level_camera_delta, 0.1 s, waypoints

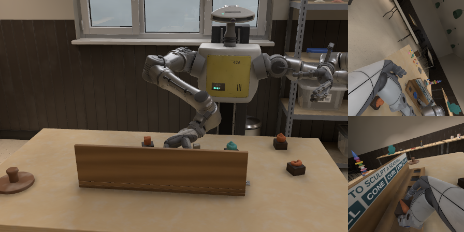R -2 558 977, -7 67 -74, -100 1 10, 29, tips 13 18 134, 16 76 135, 7 49 68, -11 47 60. L 483 343 1219, -94 6 -32, -32 -41 86, 104, tips 9 10 133, 25 -112 135, 6 -113 135, -11 -113 131. Base. Camera 601, 0 36 93, 100 1 0

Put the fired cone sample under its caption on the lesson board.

R506468521500500500507t499494500i500508500m500499504r500499503 L500500500500500500500
